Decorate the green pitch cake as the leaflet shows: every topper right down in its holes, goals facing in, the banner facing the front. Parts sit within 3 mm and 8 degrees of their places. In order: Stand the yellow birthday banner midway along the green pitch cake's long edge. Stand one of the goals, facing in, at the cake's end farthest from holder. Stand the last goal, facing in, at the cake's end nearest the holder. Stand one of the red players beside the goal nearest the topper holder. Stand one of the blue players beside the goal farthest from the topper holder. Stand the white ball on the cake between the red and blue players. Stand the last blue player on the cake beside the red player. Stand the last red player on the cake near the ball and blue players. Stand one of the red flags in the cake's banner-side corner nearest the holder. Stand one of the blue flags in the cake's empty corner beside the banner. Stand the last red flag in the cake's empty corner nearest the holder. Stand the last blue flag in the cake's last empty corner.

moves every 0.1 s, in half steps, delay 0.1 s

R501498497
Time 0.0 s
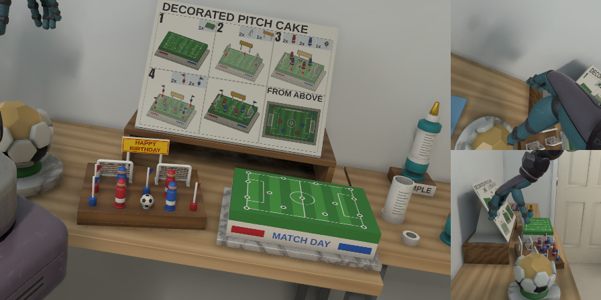C523 R405560509500600500535500594096t515488623i521606624m504606625r487607622l472604602e404481397

Rm500498500
Ri498500500m500481499r500489501l500498501
Ri496500500m500456485r500458494l502476507
Ri495500500m502445462r502437467l506446496
Rm502459456r503449447l507439468
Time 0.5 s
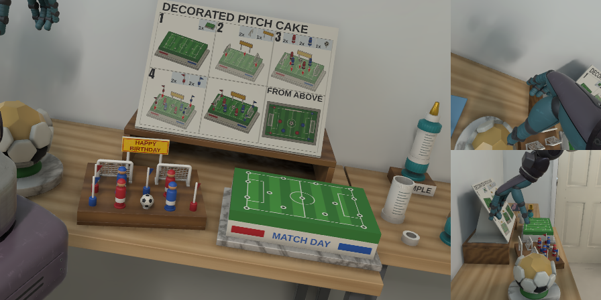C523 R405560509500600500535500594076t515488623i517605624m505553599r488550603l476563606e404481397

Ri498500500m502482469r502476457l505461455
Rl501489465
Rm500499494l500501484
Rt500501500i500499500m500500495r500501495
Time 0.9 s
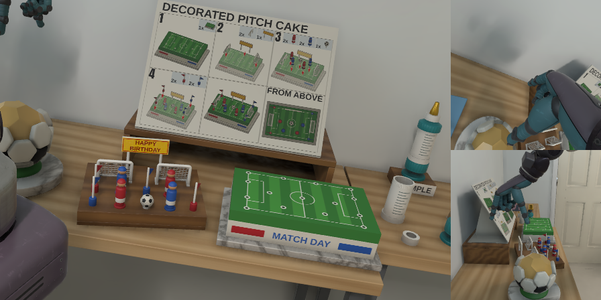C523 R405560509500600500535500594072t515488623i516605624m506543578r490539571l478539563e404481397

R518504495500498500500t500511501i500489501l501500497
R539514492500492500500t500514501i500488501
R573526486500486500500t500515501i500485501
R600536482501480502500t500513500i500486500
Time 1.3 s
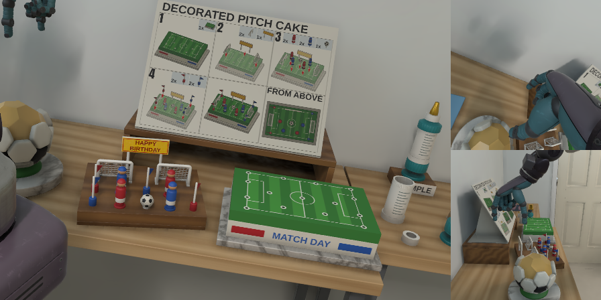C523 R412563508500600500530500595048t515503624i516590625m506544574r490540567l479539560e407480398

R622542479501476502500t500513500i500487500
R631546479501476502500t500513500i500488500
R632548478502474499500t500512500i500488500
R630552477500474500500t500510500i500488500
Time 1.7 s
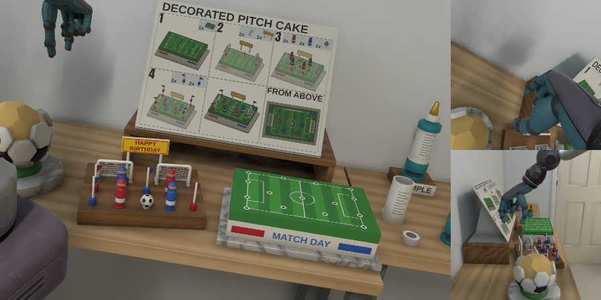C523 R433571505500600500516500599025t515519624i516573625m506544574r490540567l479539560e422476400

R630556477500474500500t500509500i500495500
R630560477500474500500t500502500i500496500
R628564478502476499500t500503500i499498500
R623568478502474499500t500503499i500495499r500500499l500500499
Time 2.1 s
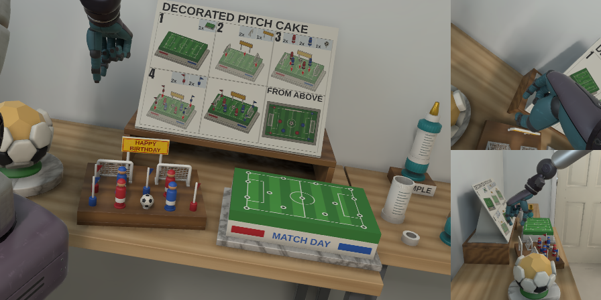C523 R451580502500600500503500600018t515523624i516569625m506544574r490540567l479539560e444477404

R617576480501474502500t501516496i502484496m500500498r500500497l500500498
R609588482501474502500t500506499i500494499m501500500r500500499l500500499
R586590486501480502500t501512497i501489497m500500498r500501498l500501498
R559586490502486499500t499492502i498510502m500500501r500501501l500500501
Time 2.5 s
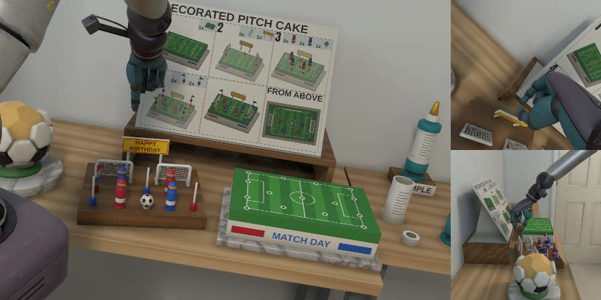C523 R470594500500600500489500599002t516534622i516558623m507543573r490540565l479539558e468485406

R528564493
R511538496m500500502r500500502
hold
R501502497
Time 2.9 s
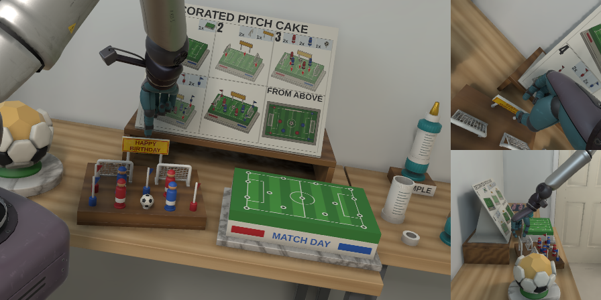C523 R473603500500600500485500599014t515526624i515567625m506544575r490540566l478539560e476490408

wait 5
R500496496
hold
hold
hold
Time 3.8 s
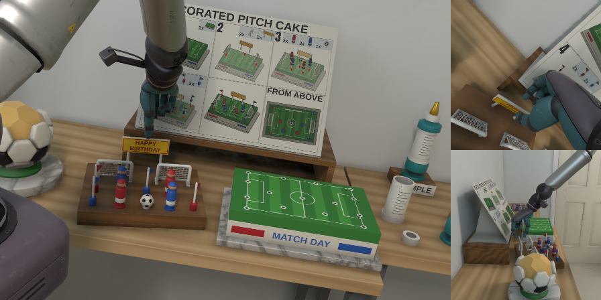C523 R473602499500600500486500599015t515526624i515567625m506544575r490540566l478539560e475490408

R499502498t500501500
R499522498t500505500i500496500
R497544499499500503500
R500550500t500504500i500496500
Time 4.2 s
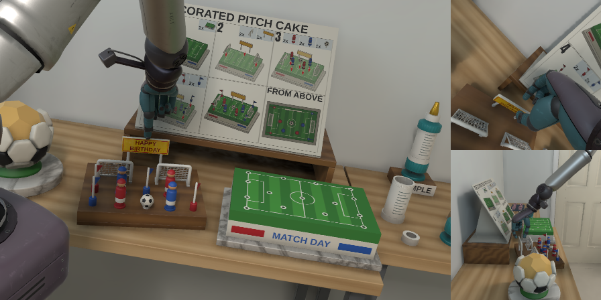C523 R473605499500600500485500599010t515529624i515565625m506543574r490540566l478539560e477492409

R500540500t500504500i500496500
R499522498i500496500
Rt500504500i500496500
Rt500504500i500495500
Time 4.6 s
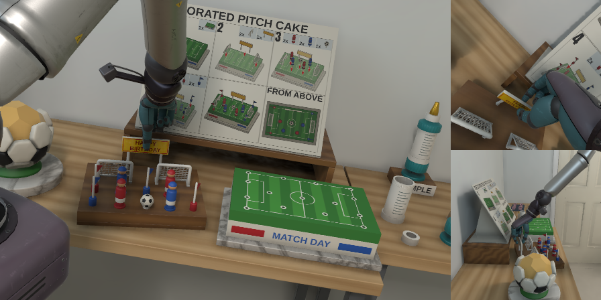C523 R473611499499600500486500599004t515533624i515560625m506543574r490540566l478539560e479495411

Rt500504500
Rt500504500i501495500
Rt500504500i501495500
Rt500504500i501495500
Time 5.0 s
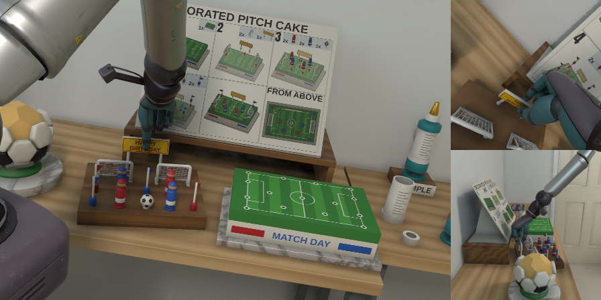C523 R473611499499600500486500599000t515537625i516556626m506543574r490540566l478539560e479495411

Rt500503499i500497499
Rt501507497i501493497m500500498r500500498l501500498
Rt501512495i502489495m500500497r500500497
Rt501511496m500500497l501500497
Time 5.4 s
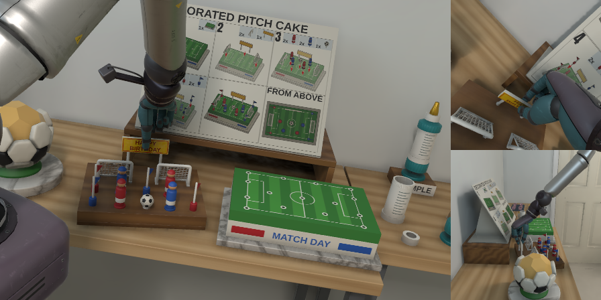C523 R473611499499600500486500599000t515538624i517555625m506544572r490540564l479539558e479495411

Rt501511496m500500497r500500497
R501484497m500500497r500500497l501500497
R501462497m500500497r500500497
R508432498
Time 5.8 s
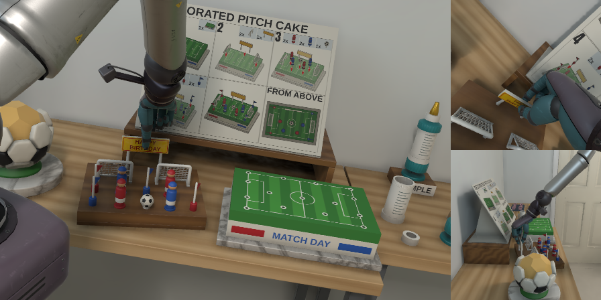C523 R473608499499600500486500599000t515539624i517555625m506544569r490540561l479539555e479494410

R519406496502502499500m500500497r500500497l500500498
R546406492502504499500
R582426486502508499500
R611456481503512501500m500500497r500501498l500501498
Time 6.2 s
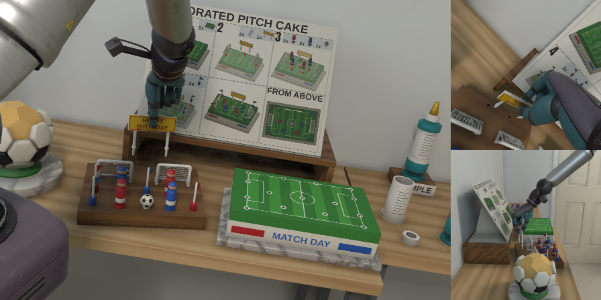C523 R479595499500600501487499599000t515539624i517555625m506544566r490540558l479539553e476487404

R629476480503514501500
R633486480504514502500e546516476
R633488480503514501500t502510497i501489496m500501498r499501499l500501499e546520481
R635488479503514501500e546522481
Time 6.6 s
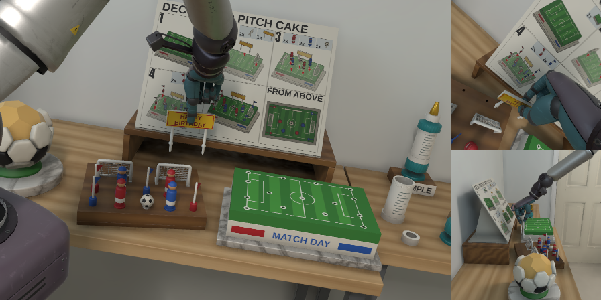C523 R501592496499600502495497600000t515539624i517555625m506544564r490541557l479540551e483489399

R632488478503514501500e547526482
R634488477504514500500r500502499l500501500e547530485
R632488478504514500500
R633488480504514500500
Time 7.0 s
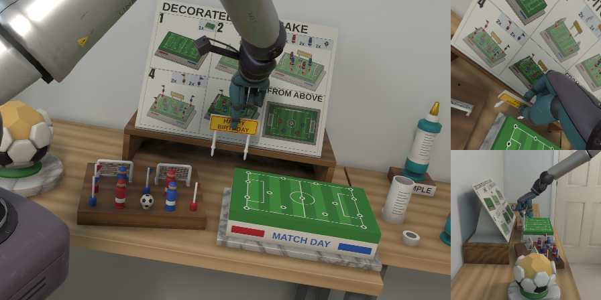C523 R523590493499600504504496600000t515538624i516554625m506545563r490543556l478542551e491493396

R633490480503514501500
R633494480503514501500
R632498478504514500500
R614508482504512500500
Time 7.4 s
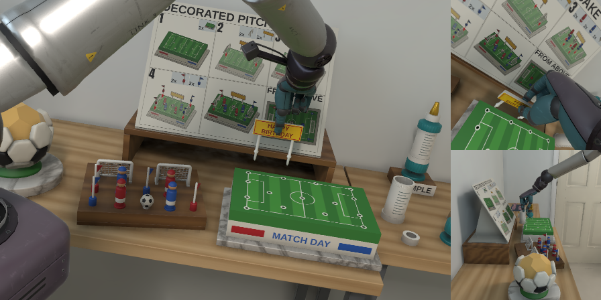C523 R546589490499600506511494599000t515538624i516554625m506545563r490543556l478542551e499501395

R583524485
R548530491502504499500
hold
hold
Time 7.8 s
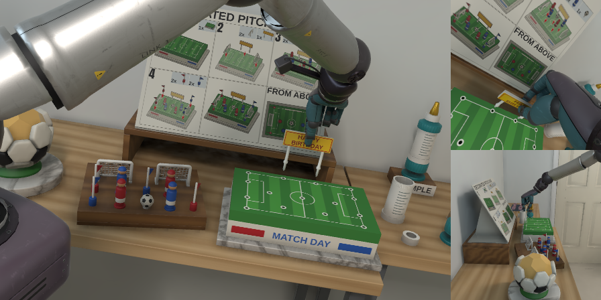C523 R557593489499600507515493599000t515538624i516554625m506545563r490543556l478542551e504508396

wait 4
R497498499
R496498500
hold
hold
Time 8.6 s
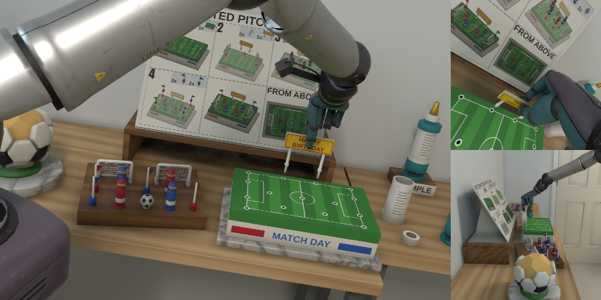C523 R557593489499600508515492599000t515538624i516554625m506545563r490543556l478542551e504508396

hold
R498498497
R498500497498498501500
R497502495496498500500
R497504495496496500500
R497506495495496498500
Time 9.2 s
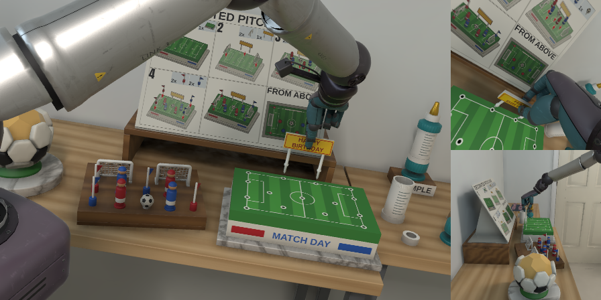C523 R557594488499600506514494599000t515538624i516554625m506545563r490543556l478542551e504508396

hold
R496504498
R496506498
R496510498
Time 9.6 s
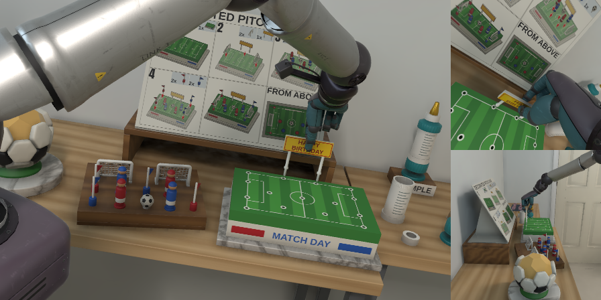C523 R557595488499600504513496599000t515538624i516554625m506545563r490543556l478542551e504509397

R497512499
R497512499
R497512499
R497512499
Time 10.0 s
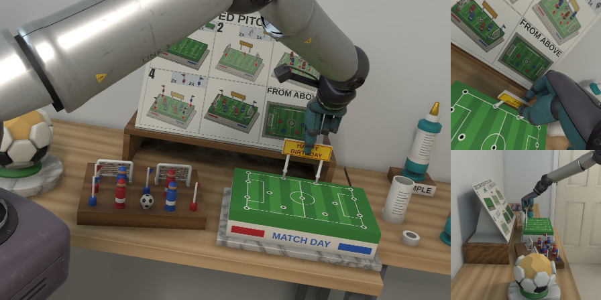C523 R557597488499600504513496599000t515538624i516554625m506545563r490543556l478542551e504510397

R499512498
R499512498
R499512498
R499512498
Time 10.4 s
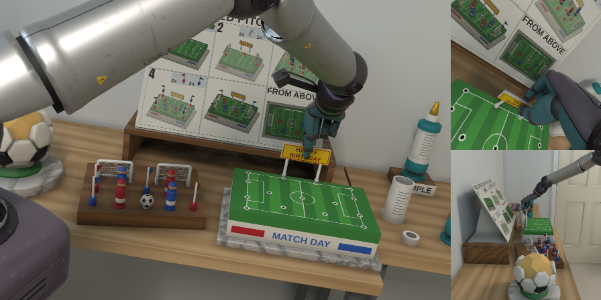C523 R557599488499600504513496599000t515538624i516554625m506545563r490543556l478542551e505511397

R499510498
hold
hold
Rt502508497i501492497
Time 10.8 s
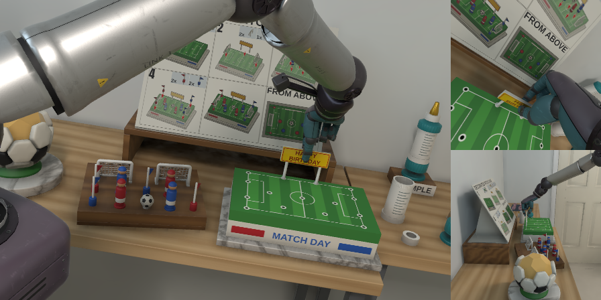C523 R557601488499600504513496599000t515538624i516555625m506545563r490543556l478542551e505512397

R497498499t501503499i501497499
R497496499t500499500i500501500
R496490498t500497500i500503500
R492470498500498500500t500495500i499505500
R480452497502492499500t500482500i498518499m500499505r500498504l501498504
R444452495502472499500t500473500i499528500m500499504r500499504l500499503
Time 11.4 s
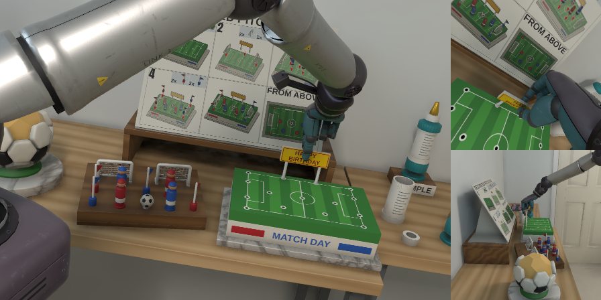C523 R555596488500600505510495599014t515527624i515567625m507544565r490542558l478540553e504509397

R406468491500450500500t500465500i499535500m500499508r500498507l501498506
R377488489499434498500t500474500i500526500m500500506l500500503
R366500491499428498500m500500506r500500504l500500503
R362506491499426498500r500500502l500500502
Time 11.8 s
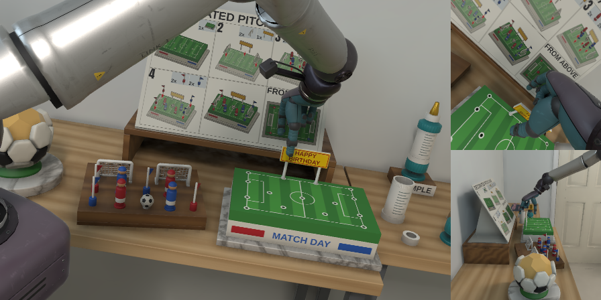C523 R539594487499600504480496598059t515497624i515597625m507544572r490541563l478540557e504505392

R363510490499426498500m500500502r500500502
R362512488499426498500
R362514488497426499500r500500501l501500501
R361516489497424499500
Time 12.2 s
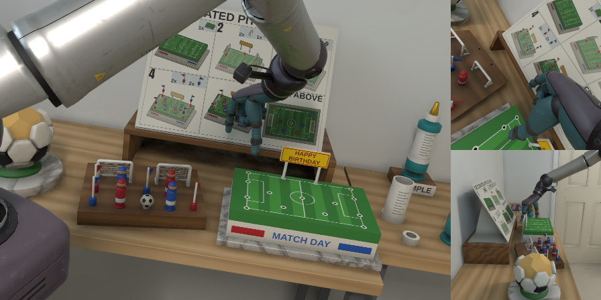C523 R516596485499600503441497581061t515495624i515598625m507544574r490541565l478540559e503504392

R362518491497424499500
R363518490500426500500
R363520490500426500500
R365520489499426498500
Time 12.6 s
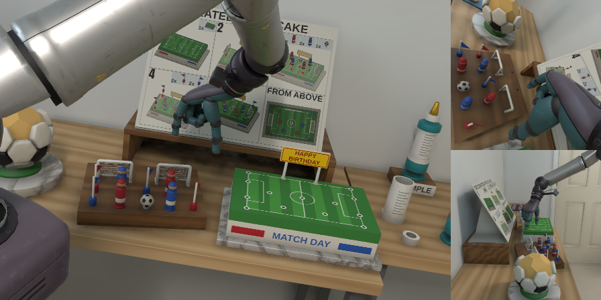C523 R493599483499600502412498548061t515495624i515598625m507544574r490541566l479540559e501505397

R365522489497426499500
R366526491497426499500
R371530491497428499500
R389534491499438498500
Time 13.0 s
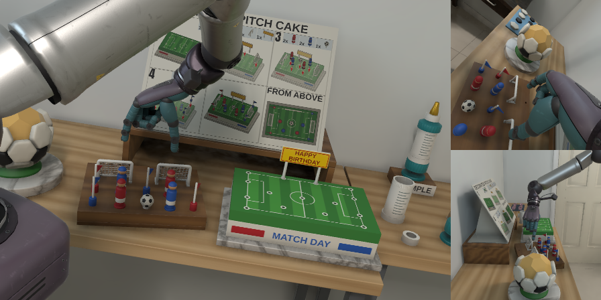C523 R471603482499600500400499507061t515495624i515598625m507544574r490541566l479540559e497508407

R414534491499454498500
R450524494500472500500
R476512495
hold
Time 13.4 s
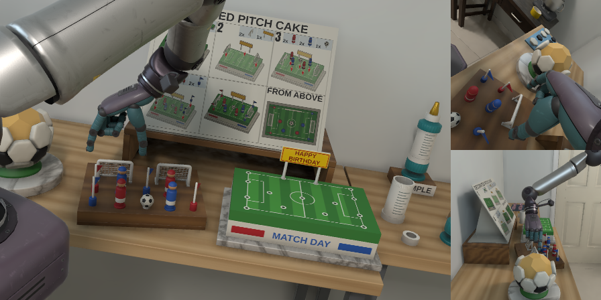C523 R460608481500600500401500485061t515495624i515598625m507544574r490541566l479540559e493511413

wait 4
R502500499
R503500498
hold
hold
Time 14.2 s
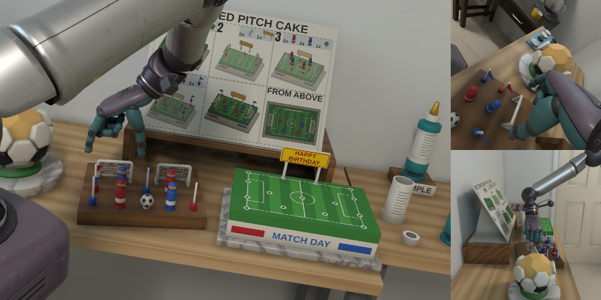C523 R460608480500600500401500485061t515495624i515598625m507544574r490541566l479540559e493512413

hold
hold
R497520499t500505500i500495500
R497542502
R497550502t500505500i500495500
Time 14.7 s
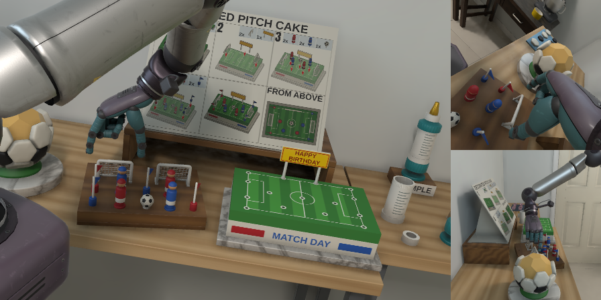C523 R460612481500600500401500485054t515500624i515593625m507544574r490541566l479540559e494513414

R498538501t500504500i500495500
R499520498t500505500i500495500
Ri500495500
Rt500504500i500495500
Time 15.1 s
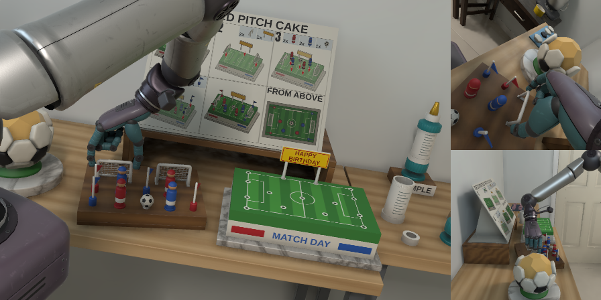C523 R460616481500600500401500485047t515504624i515588625m507544574r490541566l479540559e494516415

Rt500499500i500495500
Rt500501500i500499500
Rt500506500i500496500
Rt501512500i501492500m500500497r500500497l500500498
Rt501513500i501489500
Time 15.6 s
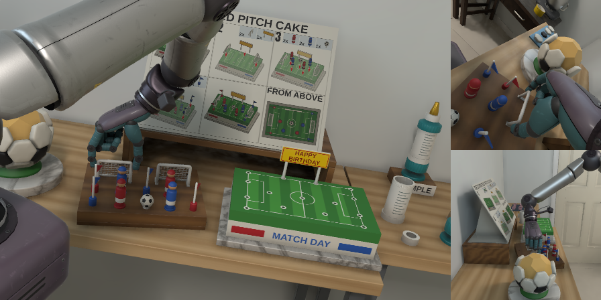C523 R460616481500600500401500485045t515504624i515586625m507544573r490541565l479540559e494516415

Ri501489500m500500497r500500497l501500497
Rt500513500i501487500m500500497r500500497
R499486498m500500497l501501498
R499460498m500500497r500500497l500500498e488474495
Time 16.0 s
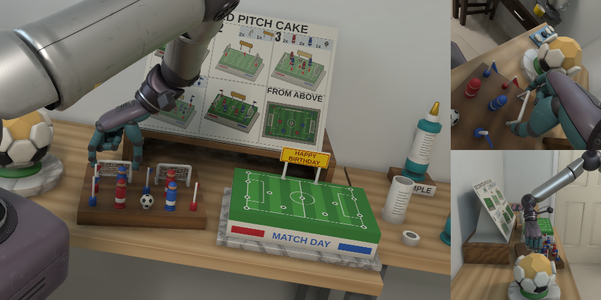C523 R460616481500600500401500485045t515505624i515585626m507544569r490541561l479540556e494516415

R508428498499506498500m500500497l500500498e488454479
R525400495499520498500t501514500m500500497r500501497l500500498e491436459
R552396491500534500500e503434441
R584406487500546500500m500500497r500501498l500501498
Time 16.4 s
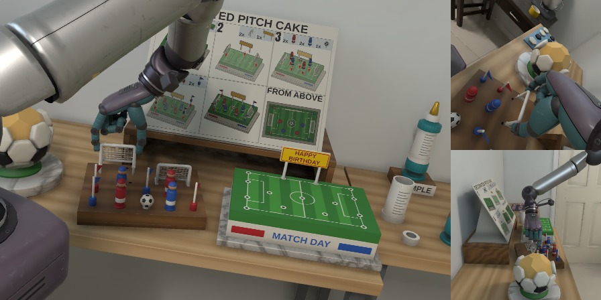C523 R463602481501600500400500494044t515505624i515585626m507544565r490541558l479540553e493507410

R610430484500552500500
R626450484498554501500t501513500m500501498r499501498
R633466482498556501500
R637476482500556500500l500501499
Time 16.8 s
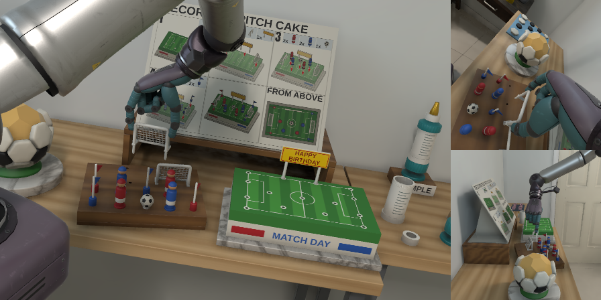C523 R485592478500600499404500528045t515505624i515585626m507545563r490542556l478541552e496501399

R639484481500556500500
R639490481500554500500
R639496481500554500500
R639500481500554500500
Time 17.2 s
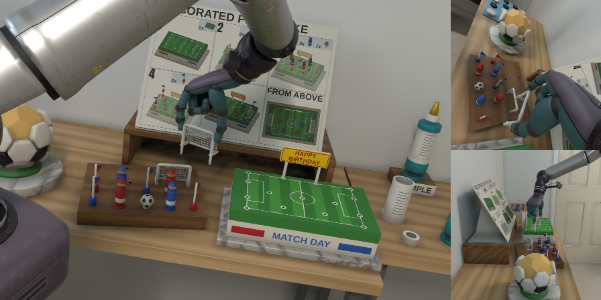C523 R506590476499600499416500554045t515505624i515585626m507545563r490542556l478542551e501501391

R639502481500556500500
R639504481500556500500
R639504481499556498500
R636506480499554498500
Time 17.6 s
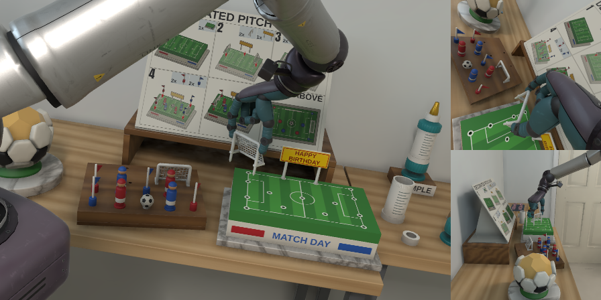C523 R529591473499600499437500578045t515505624i515585626m507545563r490542556l478542551e505504387

R636506480499554498500
R637508482500554500500
R637508482500556500500
R637510482502556499500
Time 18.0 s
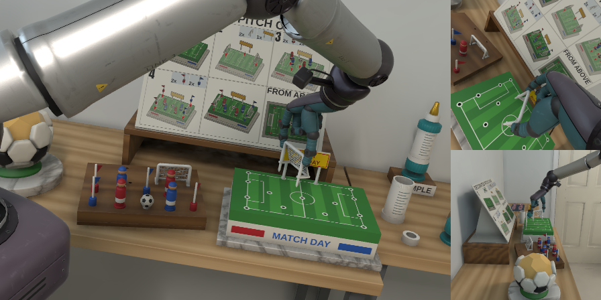C523 R552593471498600499465500593045t515505624i515585626m507545563r490542556l478542551e510510387

R635512483501556497500
R634516481499554498500
R619524483499548498500
R594530488499538498500
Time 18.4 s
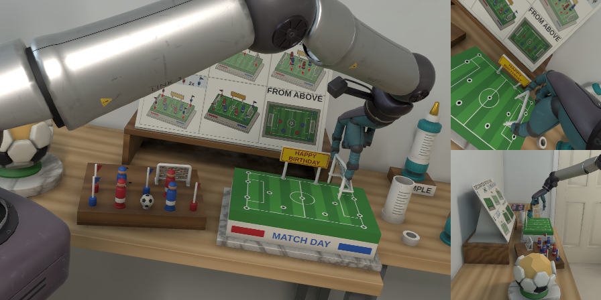C523 R577596468498600499498501600045t515505624i515585626m507545563r490542556l478542551e514520389

R561530491501526497500
hold
hold
R499500498
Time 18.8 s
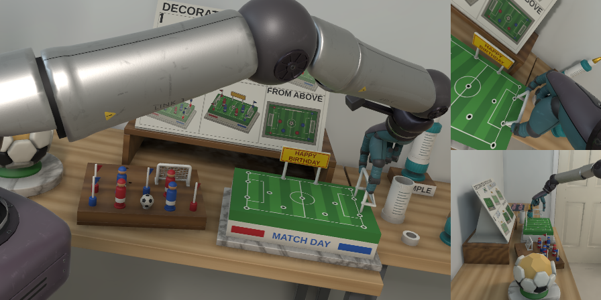C523 R583599467498600500507500600045t515505624i515585626m507545563r490542556l478542551e515527391

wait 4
R496498500
R496496500
hold
hold
hold
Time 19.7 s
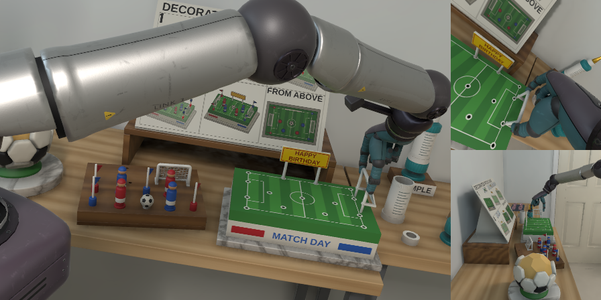C523 R583599467499600500507500600045t515505624i515585626m507545563r490542556l478542551e515526391

hold
R496502500501498497500
R493504499503498494500
R493508499
R495510498
R497512499
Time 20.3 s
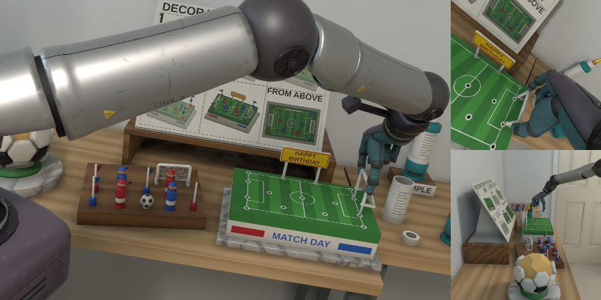C523 R583601468501600501506499600045t515505624i515585626m507545563r490542556l478542551e515525390

R497514499
R497512499
R497512499
R497512499
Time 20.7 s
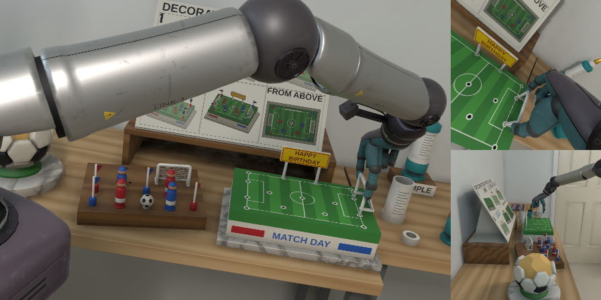C523 R583603468501600501506499600045t515505624i515585626m507545563r490542556l478542551e515526390

R497512499
R497512499
R497512499
R496508498
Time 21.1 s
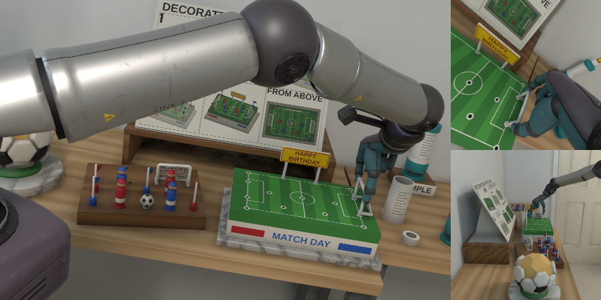C523 R583605468501600501506499600045t515505624i515585626m507545563r490542556l478542551e516527390

hold
hold
hold
Rt501510500i500491499r500501500
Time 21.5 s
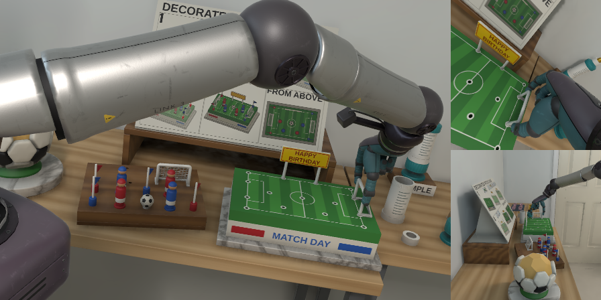C523 R583606468501600501506499600045t515505624i515585626m507545563r490542556l478542551e516527390

R497500499t500503500i500497500
R497498499t500499500i500501500r500499500
R497490499t500497500i500503500r500499500
R495470498500502500500t500495500i500505500
R488444500500506500500t500490500i500511500m500499505r500499504l500498504
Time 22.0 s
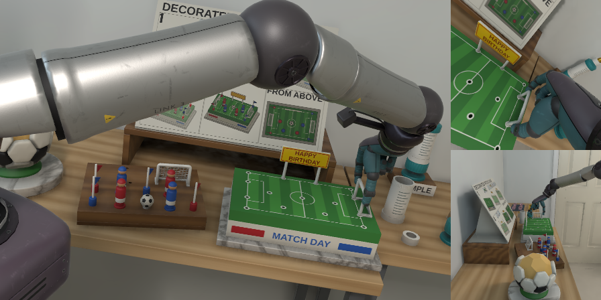C523 R582605468501600501506499600050t515502624i515589625m507545563r490542556l478542551e516527390

R458430508500520500500t500493500m500498507l500499503
R425430513500536500500m500499509r500499507l501498506
R390444521500548500500l501500503
R372462522500552500500m500501504r500500504l500500503
